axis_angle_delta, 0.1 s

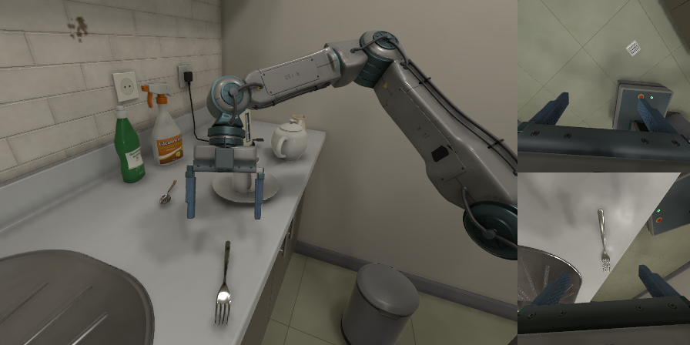R 521 -463 991, 18 47 -87, -94 35 0, 110. L 450 378 884, 0 0 -100, 0 -100 0, 110. Camera 618 -109 1274, -36 -80 -48, -92 39 5

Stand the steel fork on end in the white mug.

right position: 0.0 0.0 -2.5
left position: 0.0 0.0 -2.5; rotation: -0.37 -0.93 -0.02 0.1
